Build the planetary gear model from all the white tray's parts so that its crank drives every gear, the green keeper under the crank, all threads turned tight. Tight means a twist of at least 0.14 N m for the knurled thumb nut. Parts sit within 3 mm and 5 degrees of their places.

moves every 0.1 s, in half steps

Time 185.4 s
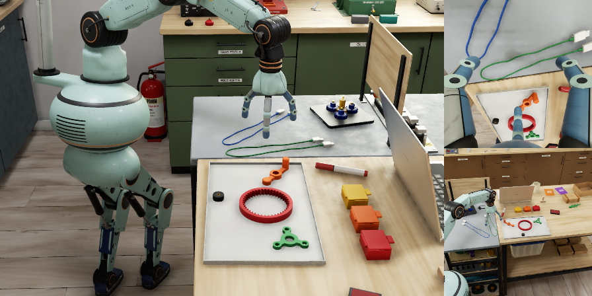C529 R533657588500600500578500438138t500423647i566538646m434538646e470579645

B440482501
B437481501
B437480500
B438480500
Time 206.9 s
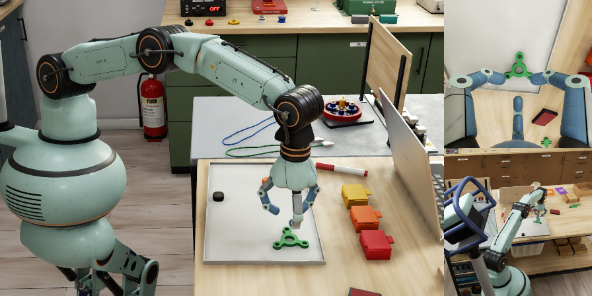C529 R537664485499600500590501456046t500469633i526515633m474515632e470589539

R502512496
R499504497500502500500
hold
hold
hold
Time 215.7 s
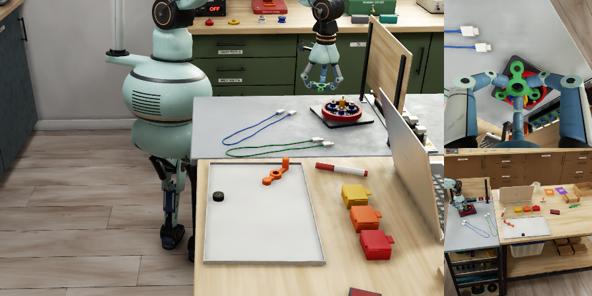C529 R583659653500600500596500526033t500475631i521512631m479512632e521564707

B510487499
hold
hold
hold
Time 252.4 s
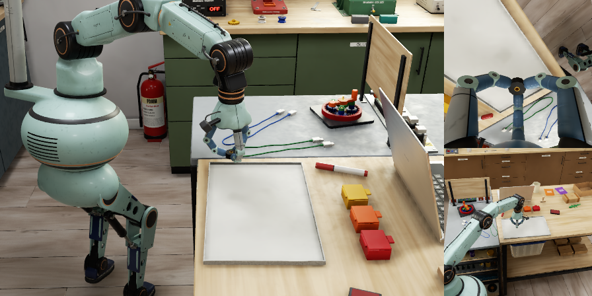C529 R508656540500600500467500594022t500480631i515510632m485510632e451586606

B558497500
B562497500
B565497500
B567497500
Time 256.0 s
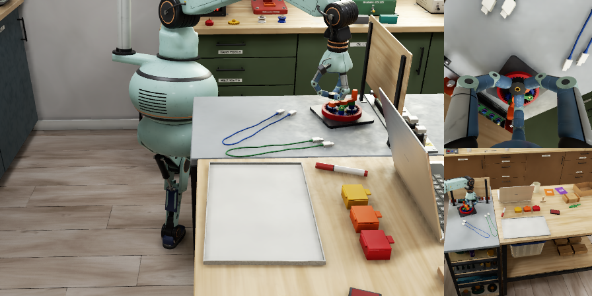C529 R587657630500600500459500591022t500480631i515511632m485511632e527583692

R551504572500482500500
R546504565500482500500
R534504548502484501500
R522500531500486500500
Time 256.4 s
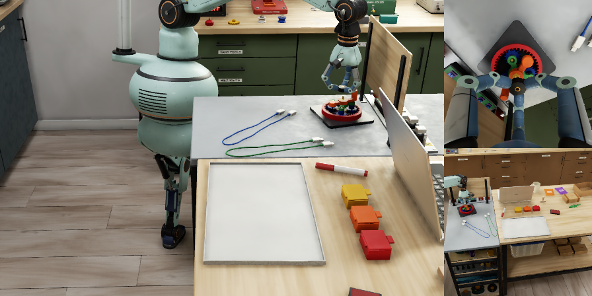C529 R596657643500600500448500585022t500480631i515511632m485511632e531581700

R510500516
hold
hold
hold
hold
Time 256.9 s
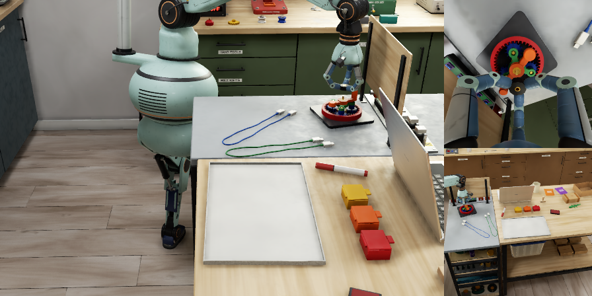C529 R597657645500600500445500583022t500480631i515511632m485511632e532580701

hold
hold
R499514493502500501500
R496526485504500500500
R497524487
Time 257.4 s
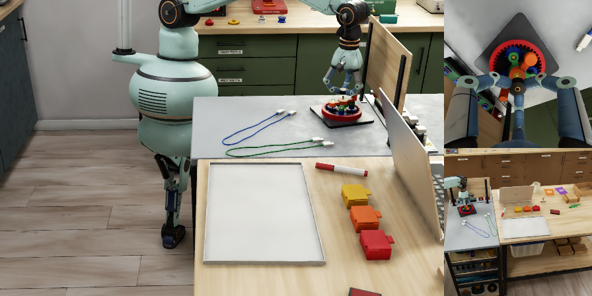C529 R597661644500600502445498583022t500480631i515511632m485511632e532582699

R500514496
R500506500500500500500
R500506500
R500508500
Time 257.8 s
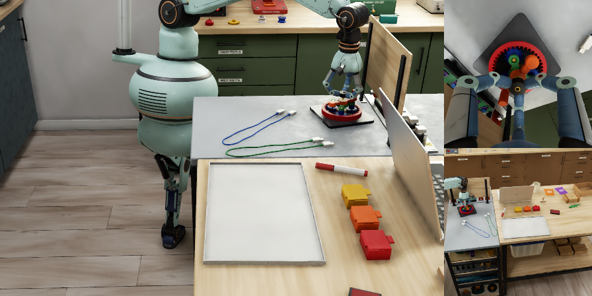C529 R597663643500600502445498583022t500480631i515511632m485511632e532584698

R500510500i492495495m507495495
R500510500
R500506500
hold
hold
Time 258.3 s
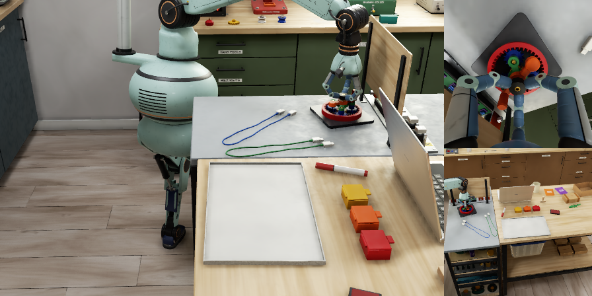C529 R597664643500600502445498583022t500480631i515511632m485510632e533584698

R502502501500512500500
R500502500500526500500
R503502499500550500500
R503502499500574500500
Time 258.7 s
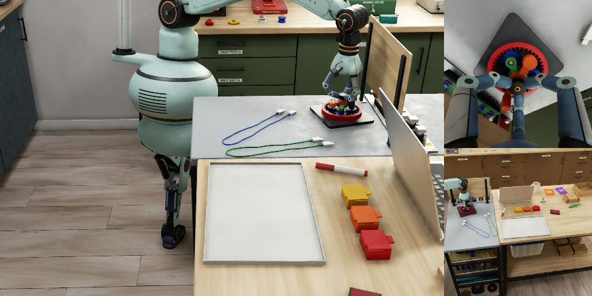C529 R597664643500600502463498593022t500480631i515511632m485511632e533584698

R503502499500592500500t500505497i493496496m506495497
R503502499501602498500
R504502497501606498500
R504502497500608500500
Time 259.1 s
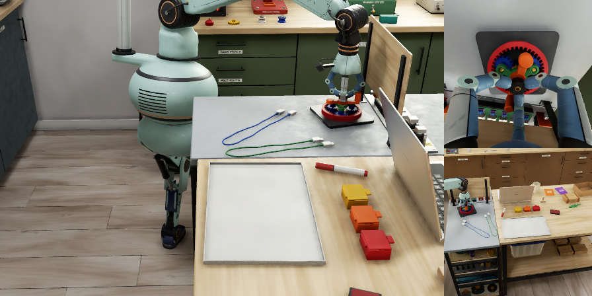C529 R597664643502600502535498593022t500480631i516511632m486511632e532584698

R502502496500608500500
R502502496498608499500
R502502496500608500500
R502502496501608498500
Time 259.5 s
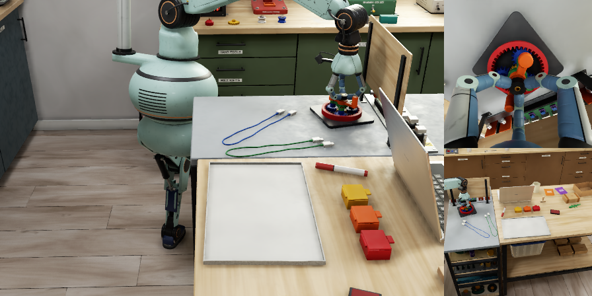C529 R597664643502600500588499548022t500480631i516510632m486510632e532583699

R500502496501608498500
R500502496500606500500
R500502496500606500500
R500502496498608499500
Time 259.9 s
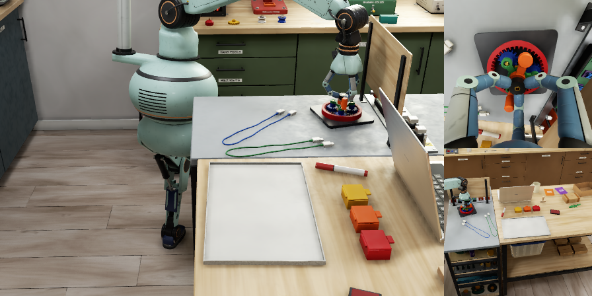C529 R597664642501600499592499460022t500480631i516510632m486510632e532583699

R498502495498608499500
R497502496499604497500
R499502497501584498500
R499502497500562500500
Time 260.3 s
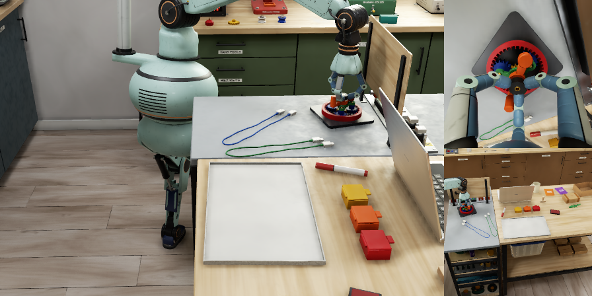C529 R597664642500600498541499409022t500479631i516510632m486510632e533583699

R499502497500534500500
R499502497500512500500
hold
hold
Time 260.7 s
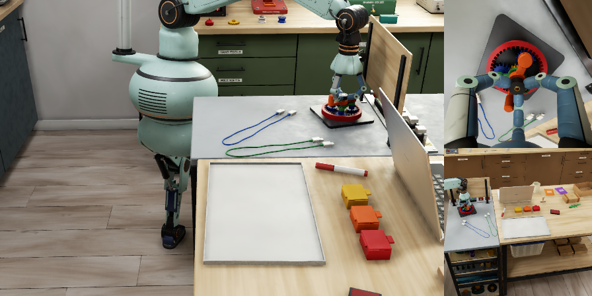C529 R597664642500600499526499403022t500479631i515510632m486510632e533584699

Rm505496496
R501502498500498500500t500503499i496499498m503498498
R501500498503492499500t500499500i501500500m500500501
R500494500503470499500t500497500i502501500m498501500
R500486500502444501500t500495500i504502500m496502500
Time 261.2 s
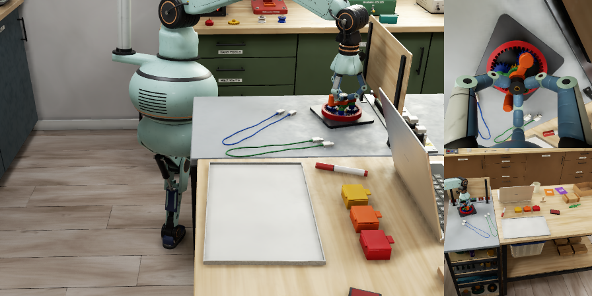C529 R597664642500600500535500406024t500478632i516511632m485510633e532584698

R502474501500418500500
R502470501500398500500t500499500
R500480500499390502500i503501500m497502500
R500492500499388502500t500501501m497501500
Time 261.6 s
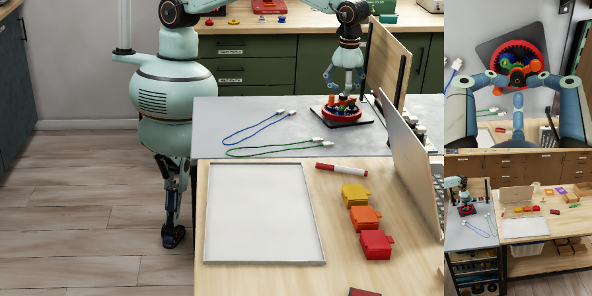C529 R597659642500600500583500444031t500475631i519512632m481512632e532583699

R500498500499390502500t500500501
R500500500499388502500
R500500500502388501500
R499500502502390501500
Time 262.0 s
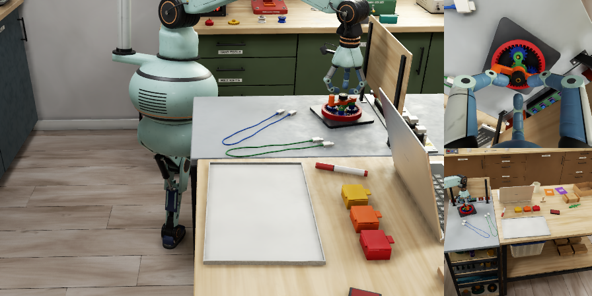C529 R597659642500600500597500524034t500475632i521513632m479513632e532583699

R500500500499390502500
R500500500499388502500
R499510502500388500500
R499518502500388500500
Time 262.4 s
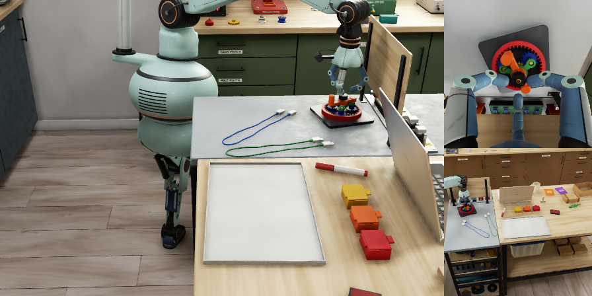C529 R597659643500600500538500593034t500475632i521513632m479513632e532583699

R500522500500388500500
R500522500499394502500
R500516500500422500500
R500510500500454500500
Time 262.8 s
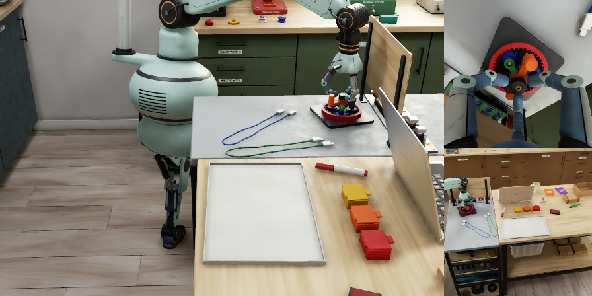C529 R597664643500600500465500594034t500475632i521513632m479513632e533584698

R498504499500478500500
hold
R500500500
hold
Rt500506500i497497500m504497500
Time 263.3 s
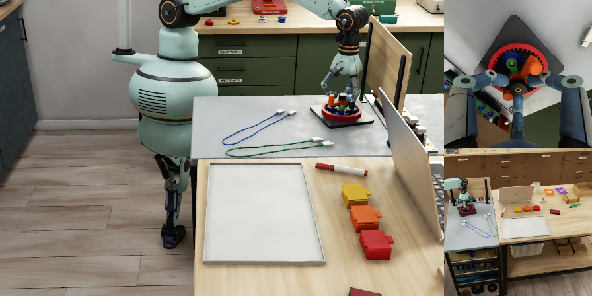C529 R597664643500600500456500590034t500475632i521513632m479513632e533584698

hold
R500500500500502500500i496498500
Rt500503500i496498500m504498500
R500500500500502500500t500498500i496498500m500501500
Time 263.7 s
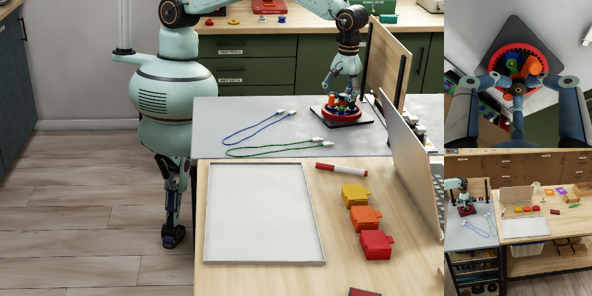C529 R597664643500600500457500590025t500481633i518510632m482510633e533584698

Rt500499499i499499499m502499499
R500500500500508500500t500502498i496497497m505497497
R500500500500526500500t500504498i494497496m507496496
R502500501500548500500t500502499i497499498m504498498
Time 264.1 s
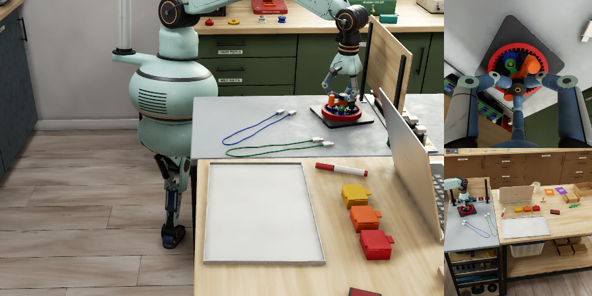C529 R597664643500600500466500594023t500481631i517509632m483510632e532584698

R501500498500576500500i496499497m504497497
R501500498500598500500t500502499i495498497m504496497
R501500498498608499500t500503498i493498496m505495496
R503500499498608499500i493497496m506495496
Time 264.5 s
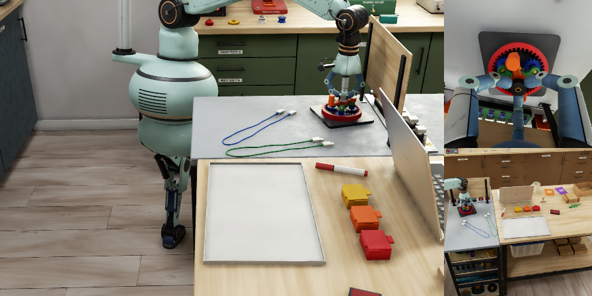C529 R597664643500600500532500595023t500481631i518509632m484510632e533584699

R501500498501610498500t500504498i492497495m507495495
R501500498501610498500i491497495m507495495
R501498498500610500500
R501498498500610500500i491497496m506494496
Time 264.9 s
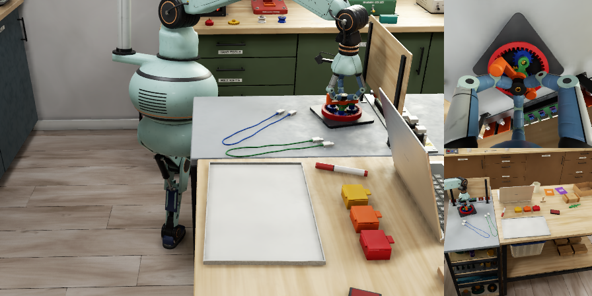C529 R597665643500600500586500550022t500481631i518509631m485510632e533584699

R501500498501608498500
R501498498501608498500
R499500497500610500500
R499500497500608500500
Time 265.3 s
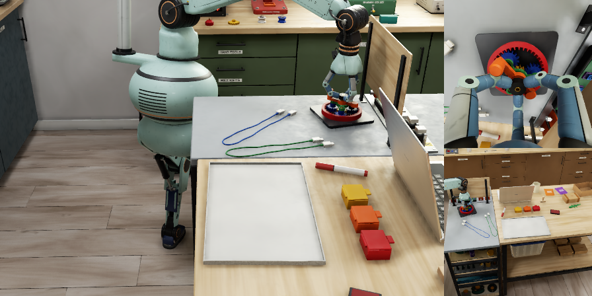C529 R597664643500600500596500471022t500481631i517509632m484509632e533584698

R499500497501608498500
R499500497499606497500
R499500497500588500500
R499500497500564500500
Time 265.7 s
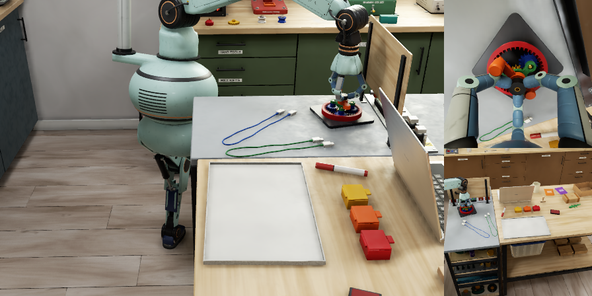C529 R597665643500600500541500409022t500480631i517509632m484509632e533584698

R499500497500534500500
hold
hold
Rt500504498i494498497m505497497
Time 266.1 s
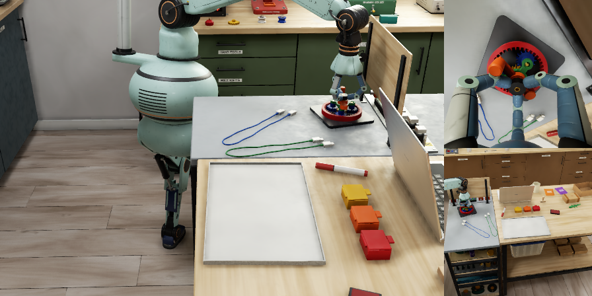C529 R597665642500600500526500403022t500480631i517508632m484509632e533584698

R501498498500492500500t500501499i498499499m502499499
R501492498500470500500t500499500i501501500m499500500
R499484497500444500500t500497500i503502500m497502500
R498474499500418500500t500496500i504502500m496502500
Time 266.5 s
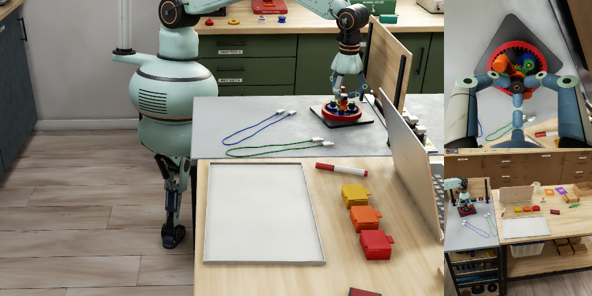C529 R597663642500600500547500412026t500478632i518510632m483509632e533584698

R500472500500400500500m497502500
R502480501500392500500t500499500i502501500m497502500
R502490501499390502500i501501500
R499496502499390502500t500500501i501502500
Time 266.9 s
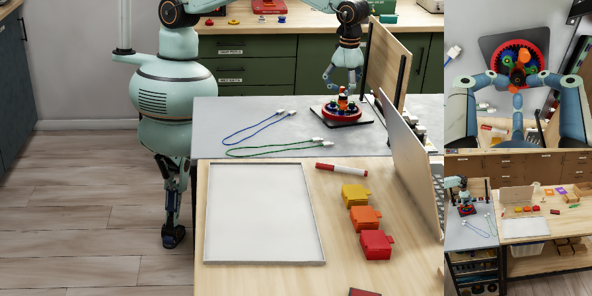C529 R597659642500600500592500461032t500475632i521511632m479511632e532583699

R499500502499390502500
R500500500500392500500
R500502500502392501500
R499502502499392502500
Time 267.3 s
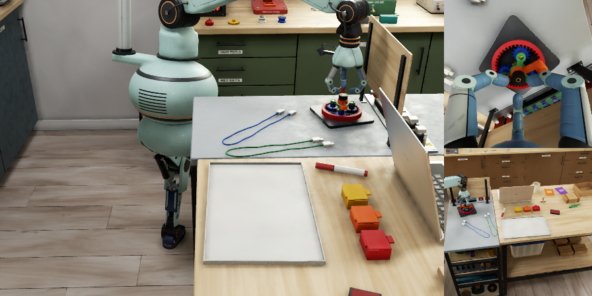C529 R597658642501600500591499541034t500475633i522513632m479512632e532582699

R499502502499390502500
R499508502499390502500
R500520500500390500500
R500524500500390500500
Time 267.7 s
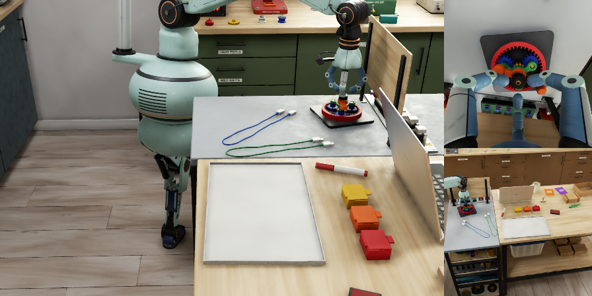C529 R597661643500600500522500598034t500475633i522513632m479512632e532583699

R500522500499396502500
R500514500499422502500
R500508500500452500500
R500504500500478500500
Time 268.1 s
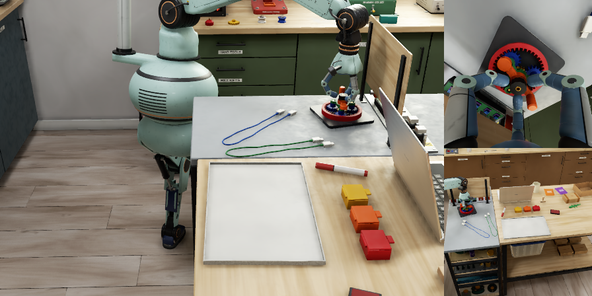C529 R597664643500600500464500593034t500475633i522513632m479512632e533584699

hold
hold
Rt500506500i496498501m504498501
R500500500500502500500
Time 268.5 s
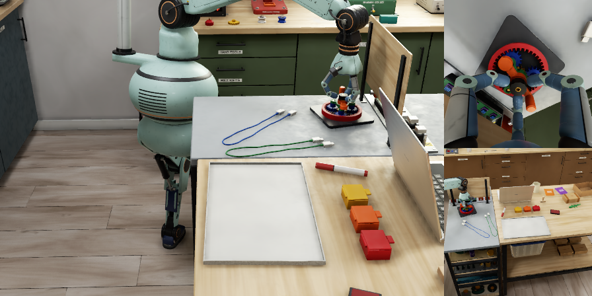C529 R597664643500600500462500592030t500478633i520512633m480511633e533584699

Ri496498500m504498500
R500500500500502500500t500503500i495497500m505497500
R500500500500504500500t500498500i495497500m505497500
R500500500500508500500t500500499i497498498m503498498
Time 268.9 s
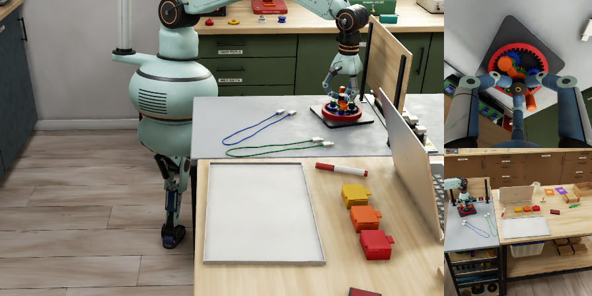C529 R597664643500600500464500593024t500480633i518510634m483510634e533584699

R500500500500526500500t500503497i494496495m506497495
R500502500501548498500t500507496i491495493m509495493
R501500498501574498500
R501498498500596500500
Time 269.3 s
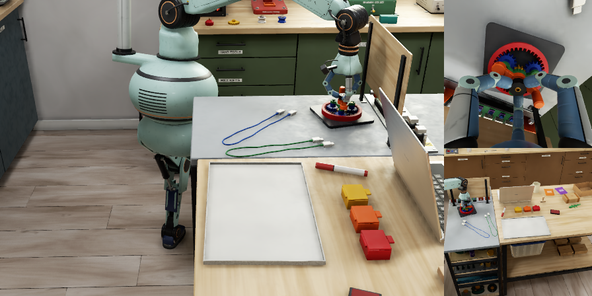C529 R597665643500600500507500600022t500481632i517509632m484510632e533584699

R501498498500604500500t500504498i491497495
R501498498500606500500
R501498498500608500500
R501500498500608500500
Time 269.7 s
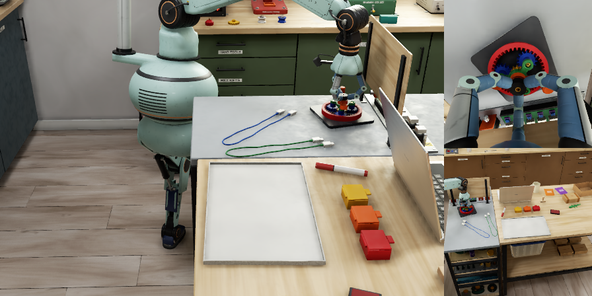C529 R597665643500600500570500572022t500481632i517509632m484510632e533584698

R501500498499608497500
R501498498499606497500
R501498498500606500500
R501500498500606500500
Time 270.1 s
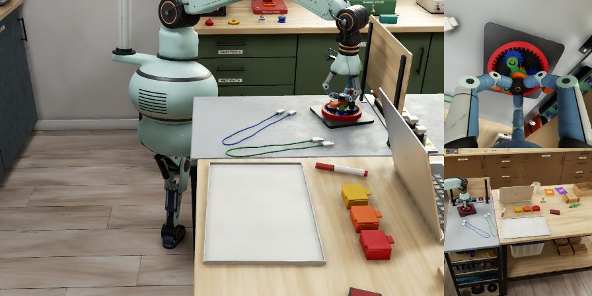C529 R597665643500600500599500489022t500481632i517509632m485510632e533584699

R499500497501606498500
R499500497501606498500
R499500497500608500500
R499500497500602500500t500505497i491498495m506494495
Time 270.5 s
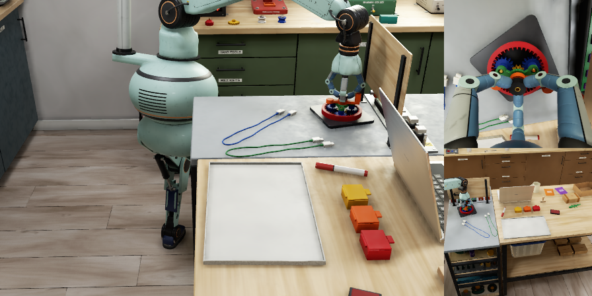C529 R597665643500600500561500421022t500481632i517509632m485510632e533584698

R499500497501586498500
R499498497499562497500
R499498497498534499500
R500498500500512500500
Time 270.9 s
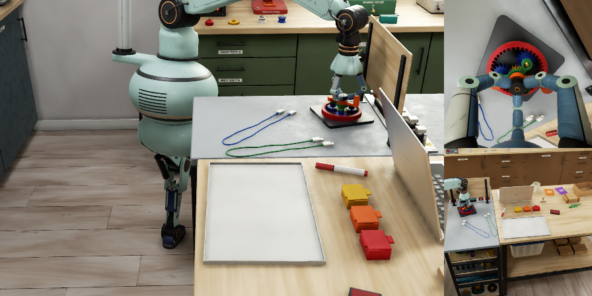C529 R597665643500600500526500404022t500480632i516509632m484509632e533584698

hold
Rt500505497i494498497m506496496
Ri493498496m507496495
R499500497i493498497m506496496
Rt500503498i496499498m503498498
Rt500501500i499500500m501500500
